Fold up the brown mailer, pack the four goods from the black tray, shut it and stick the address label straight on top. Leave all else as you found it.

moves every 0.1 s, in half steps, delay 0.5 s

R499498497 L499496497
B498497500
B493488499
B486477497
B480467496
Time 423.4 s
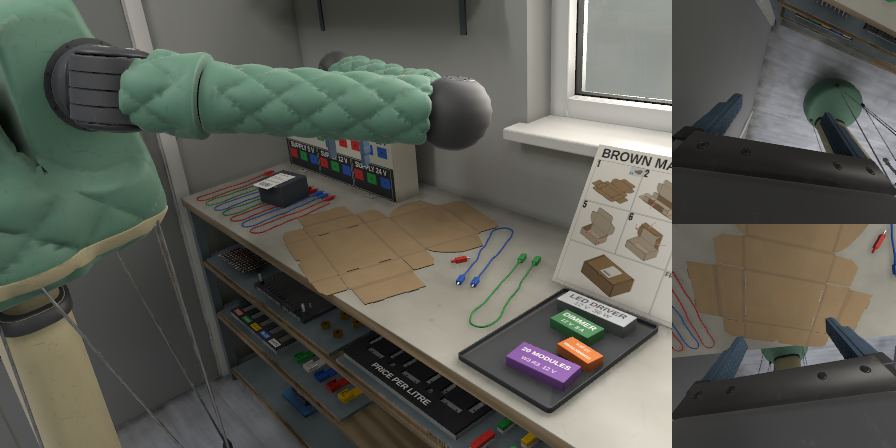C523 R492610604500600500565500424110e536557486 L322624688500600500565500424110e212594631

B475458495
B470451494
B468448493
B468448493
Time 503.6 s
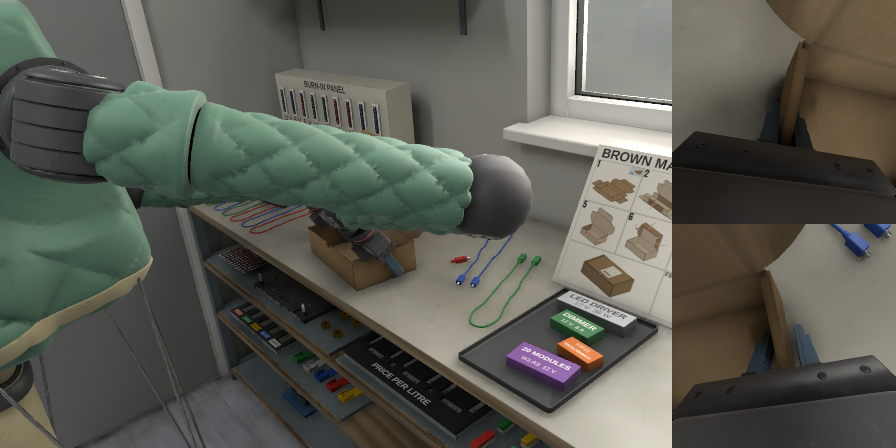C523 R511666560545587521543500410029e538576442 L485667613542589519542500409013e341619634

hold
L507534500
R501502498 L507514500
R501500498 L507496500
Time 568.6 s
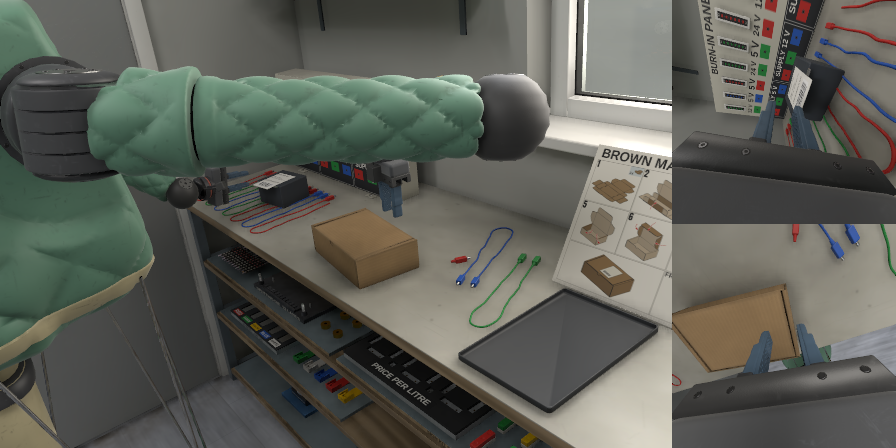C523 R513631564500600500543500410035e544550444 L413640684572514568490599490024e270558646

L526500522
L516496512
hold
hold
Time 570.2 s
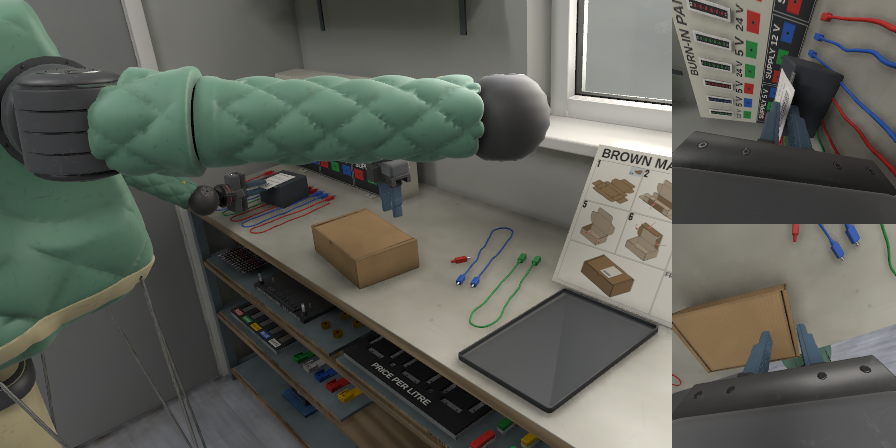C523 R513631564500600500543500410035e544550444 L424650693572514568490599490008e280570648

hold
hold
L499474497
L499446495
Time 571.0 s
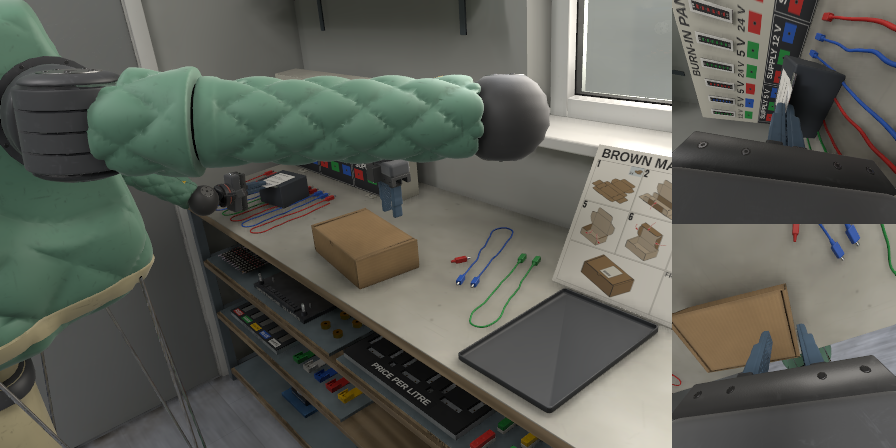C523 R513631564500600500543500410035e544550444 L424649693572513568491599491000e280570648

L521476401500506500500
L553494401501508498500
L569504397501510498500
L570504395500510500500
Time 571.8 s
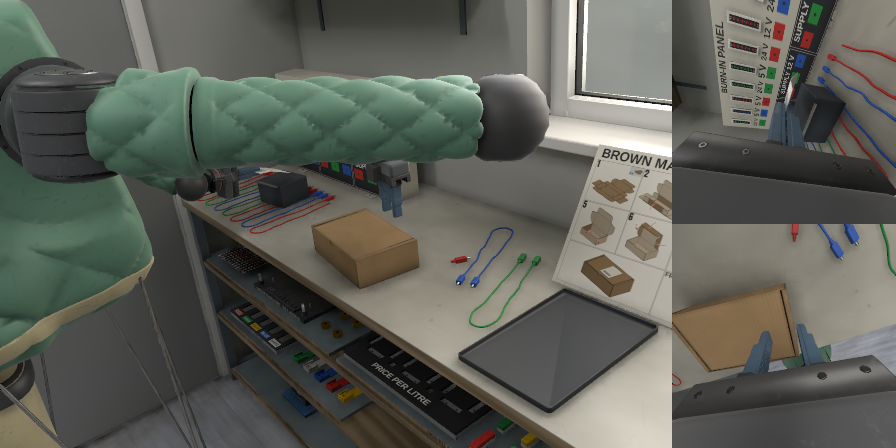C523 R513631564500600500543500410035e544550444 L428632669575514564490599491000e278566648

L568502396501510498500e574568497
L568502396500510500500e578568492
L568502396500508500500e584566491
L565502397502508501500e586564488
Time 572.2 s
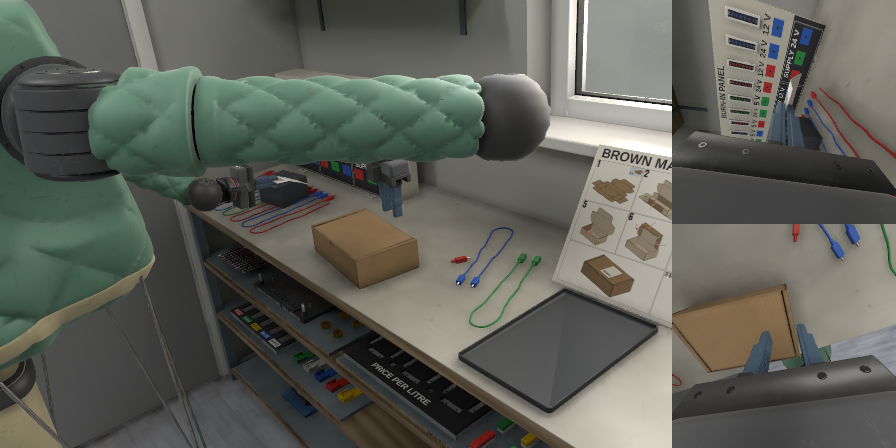C523 R513631564500600500543500410035e544550444 L443633647579514559489599491000e290578649

L566502395502510501500e589564482
L565502397500508500500e588562480
L568502396500508500500e594560474
L568500396500510500500e593556471
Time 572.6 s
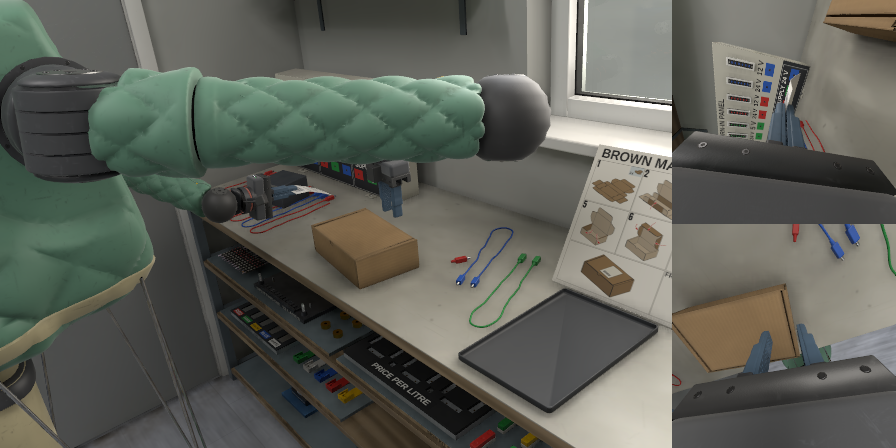C523 R513631564500600500543500410035e544550445 L458634626583513554489599492000e306592648

L566502399500510500500e591552467
L561502404500508500500e589548466
R499496497 L537500441
L511498477500502500500
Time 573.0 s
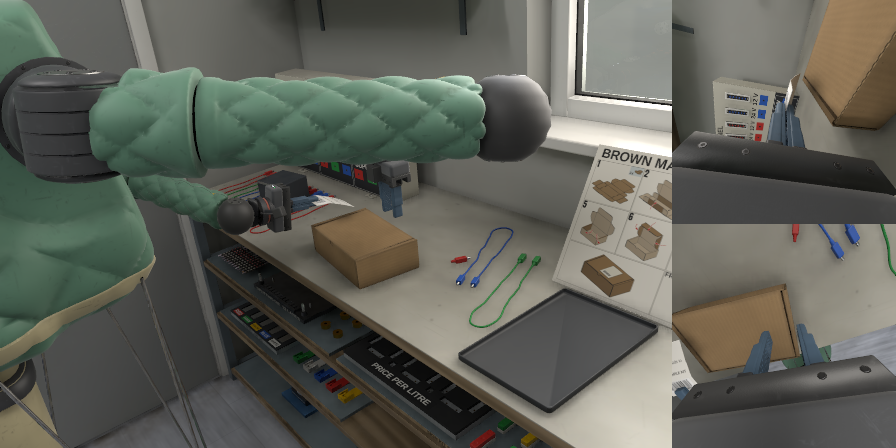C523 R513631564500600500543500410035e544550445 L472635603586514549488599493000e324606643

hold
hold
hold
hold
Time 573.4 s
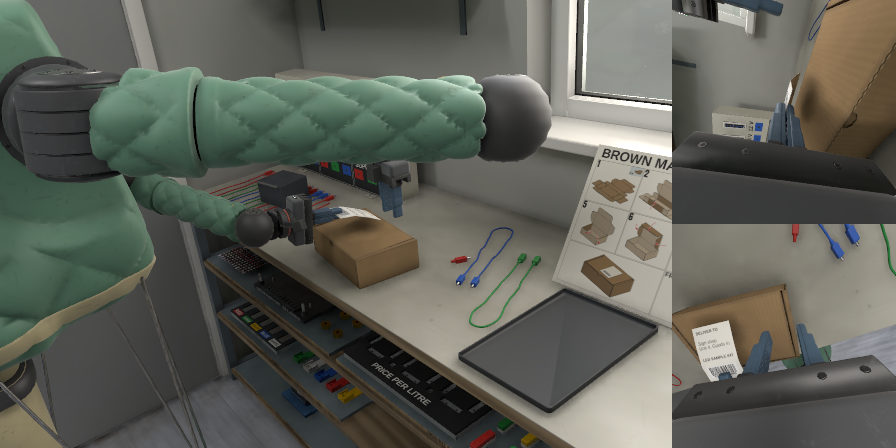C523 R513631564500600500543500410035e544550445 L486636583589514544488599494000e340615637

hold
hold
hold
L497498501
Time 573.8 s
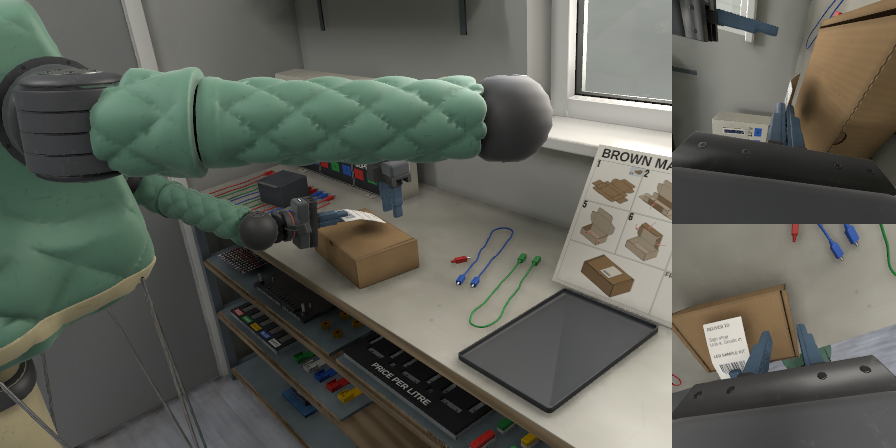C523 R513631564500600500543500410035e544550444 L486636582589514543488599494000e340615637

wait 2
L498496499
hold
R492506518 L498502499
R479520552 L498512499
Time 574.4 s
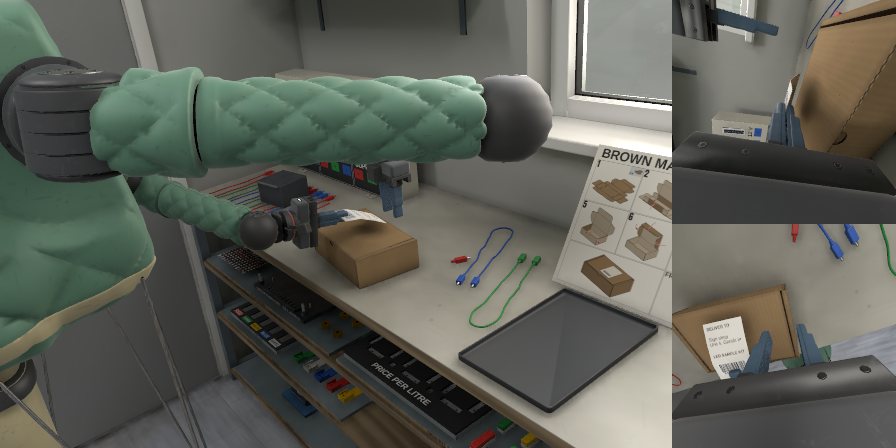C523 R513631564500600500543500410035e544550444 L486636582589514543488599494000e340615637

R468532579 L498520499
R466536587 L497522501
R468536583e477528595 L498522499
R471536569e476526585 L498520496
R480534546 L498520496
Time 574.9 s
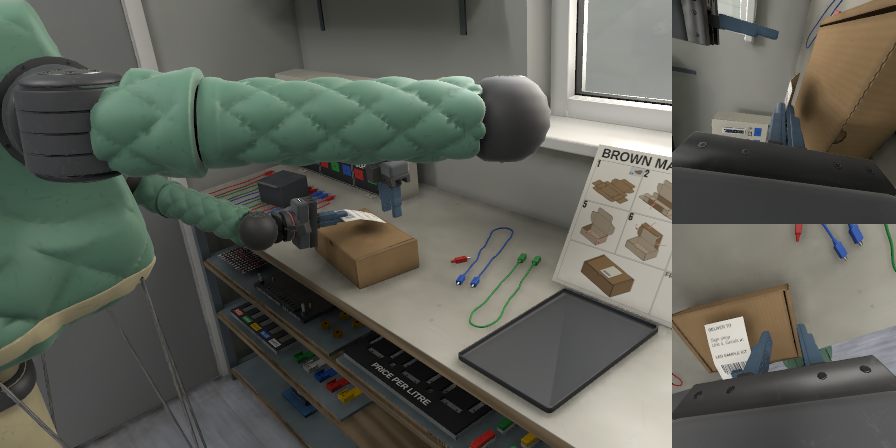C523 R511633569500600500543500410035e543551450 L486638582589514543488599494000e340616637

R490532522 L500520496
R497528505 L500514496
R498528499 L500504496e508496502
R499524497 L499498497500500500513
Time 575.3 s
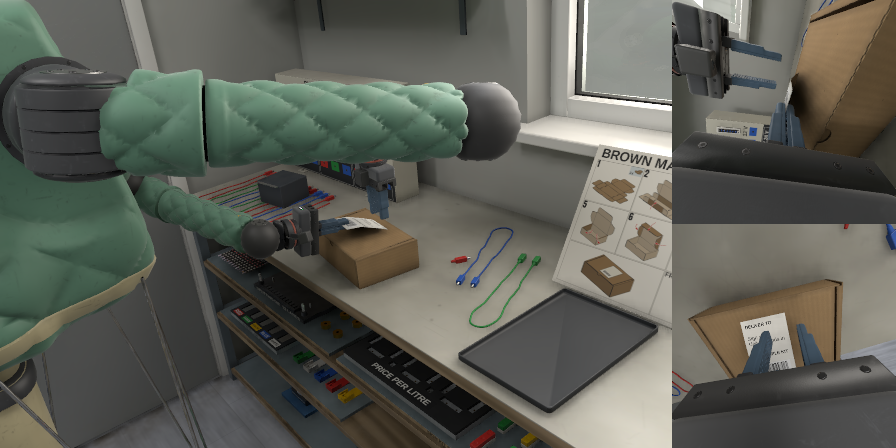C523 R505642587500600499543499410035e539556469 L486643583589514543488599494000e339618635

hold
L499496497
L499494497
L481492489
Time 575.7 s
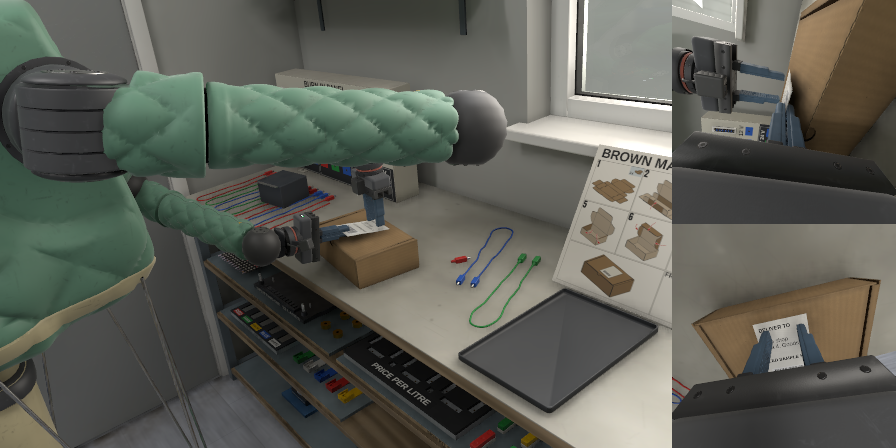C523 R503649590500600500543500410035e537561473 L486646582589514543488599494000e339618635

L446492473
L428490481e454492508
L433484516e446472522
R498496499 L447478543e443458530
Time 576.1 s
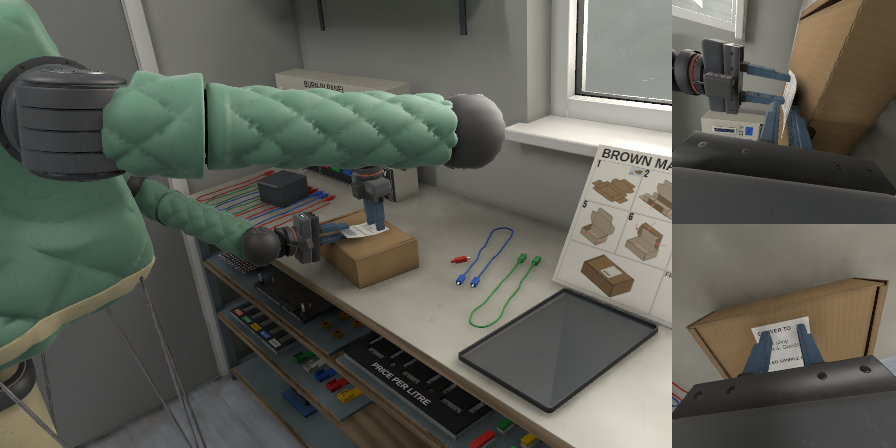C523 R504650590500600500543500410035e537561473 L486646582589514543488599494013e339618635

R498482496 L451480552e442454531
R481476489 L450478550e442452529
R451484474 L447478550e441450526
R444504469 L460480537
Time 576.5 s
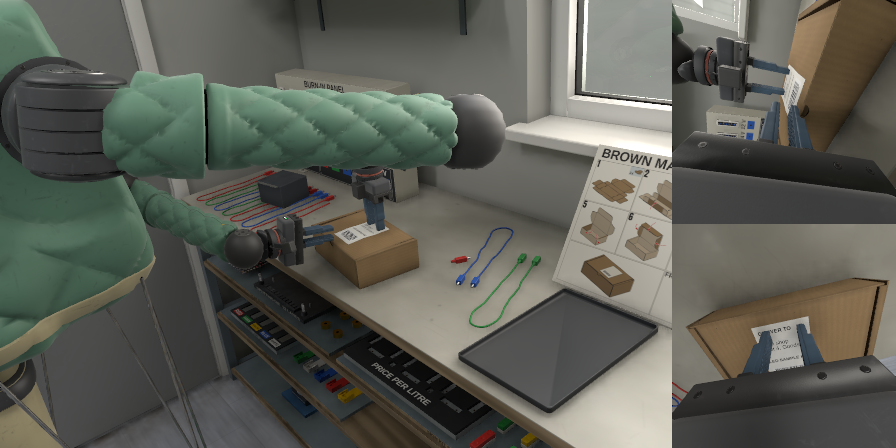C523 R504650590501600500543500410035e537561473 L474644581589514543488599494013e330616637

R467524481 L482490515
R491526492 L497496501
hold
R501498498
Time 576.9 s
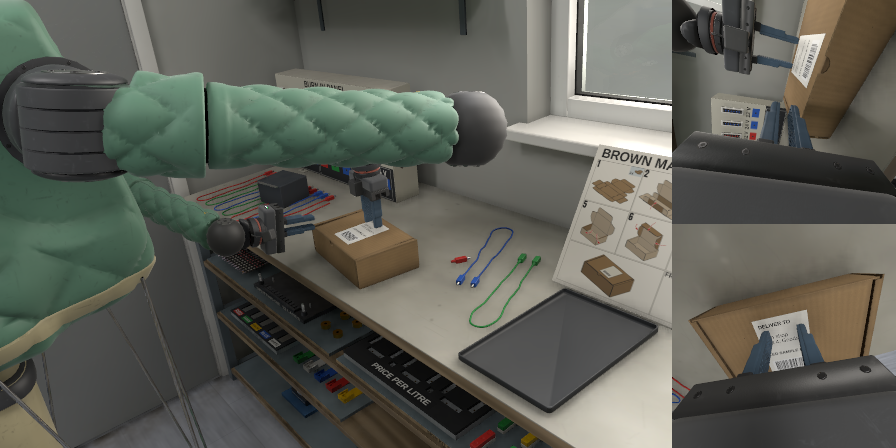C523 R499647588500600500543500410035e538560472 L463640593589514543488599494013e316605643

R499484497
R481478489
R451484474
R445502470
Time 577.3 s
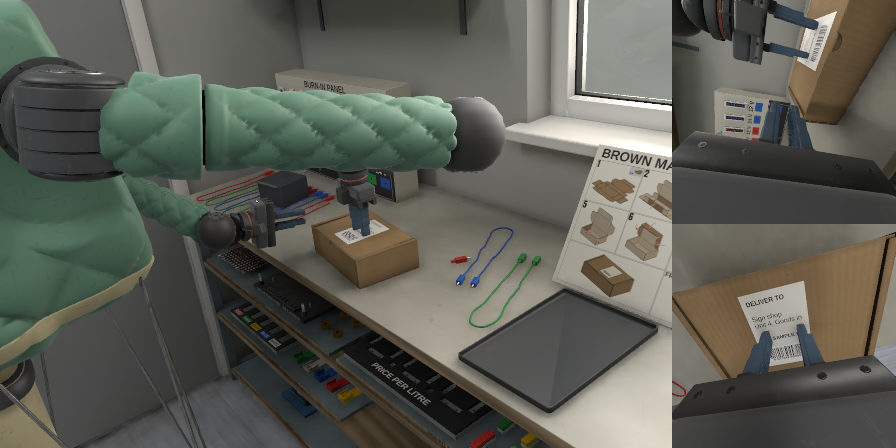C523 R494650586501600500543500410035e537562472 L460639595589514543488599494013e313603644

R467518481
R491520492
R499510497
hold
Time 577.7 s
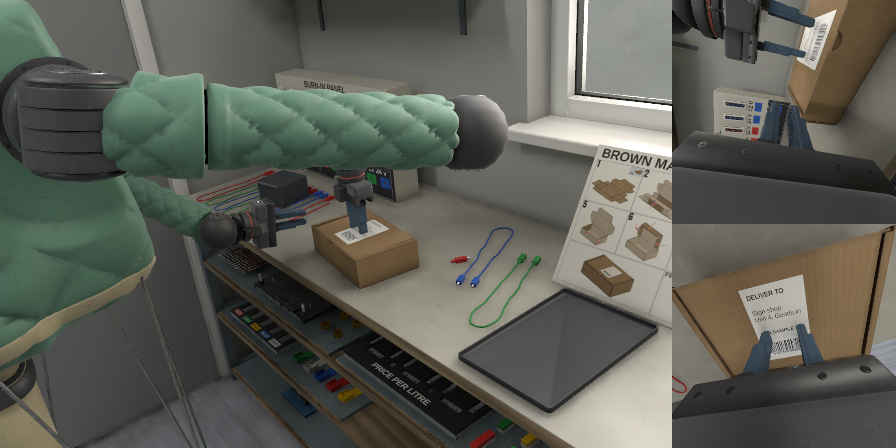C523 R490648584500600500543500410035e538561471 L461639595589514543488599494013e313603644

hold
hold
hold
R501466494 L481484510500500500540
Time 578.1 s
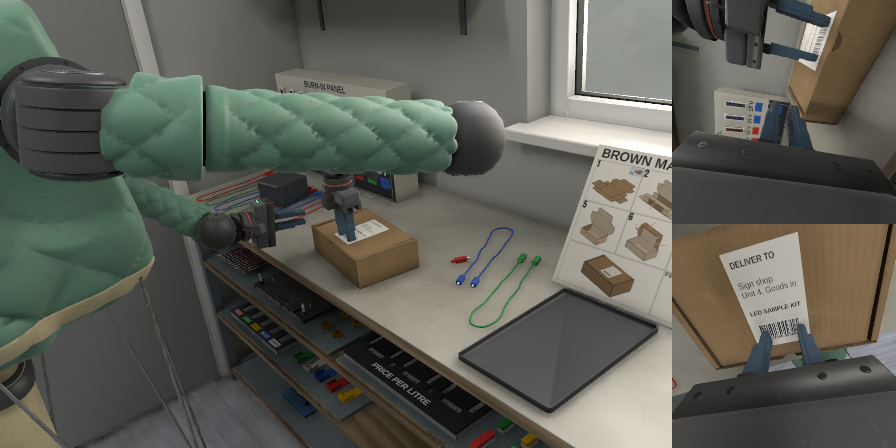C523 R485651581500600500543500410035e537563471 L460639595589514543488599494013e313603643

R505430484500500500534 L459472522500500500540
R510420459 L450464526500500500540
R514434432 L449464524501500498540
R522444418 L451466525503500499526e454448515
R523452416 L457470521
R523454416e515468423 L475480515
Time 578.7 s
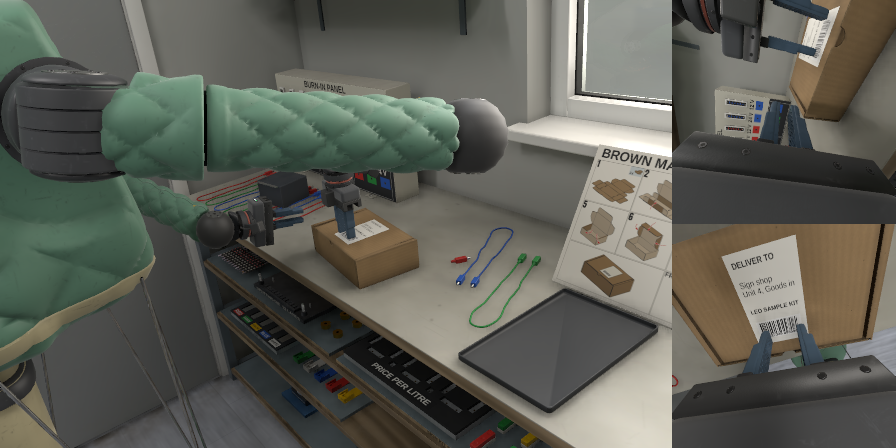C523 R486644580500600500543500410035e538560469 L457637598589514543488599494013e308599645

R519458423 L491492504
R511474453
R504490481
hold
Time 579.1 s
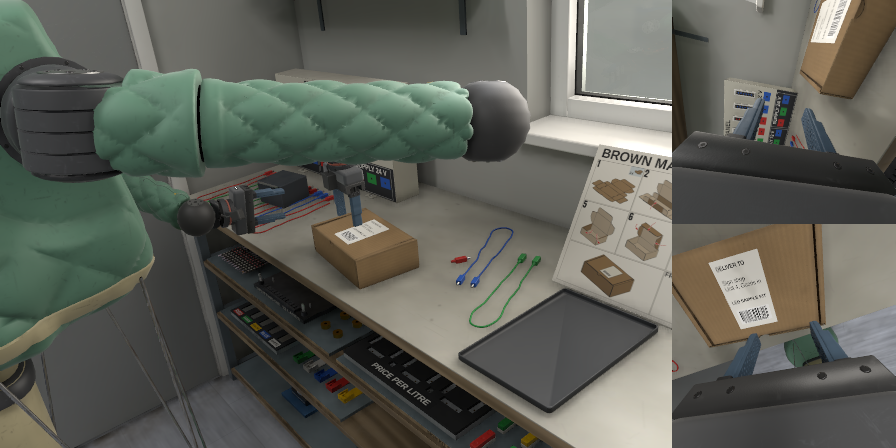C523 R490632565501600500543500410069e543553453 L446630603589513543488599495060e297589647

hold
L499498497
hold
hold
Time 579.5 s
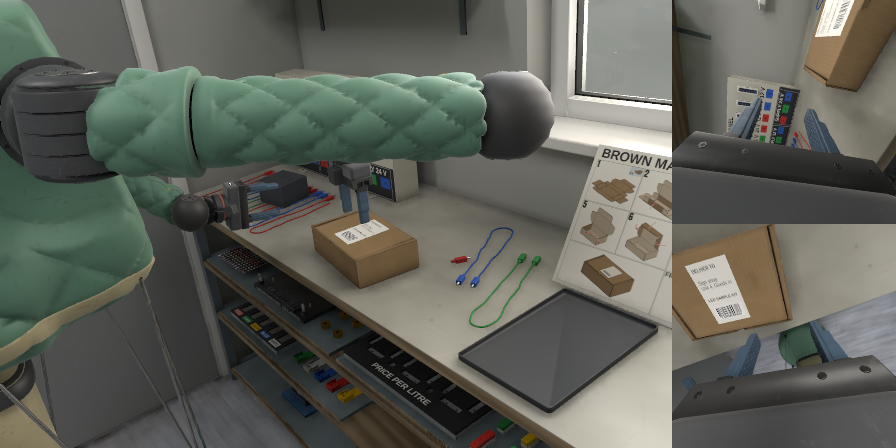C523 R493626554500600500543500410069e545548442 L445629604589513543488599495060e295587647

R500498496 L501496494
hold
hold
L499498497
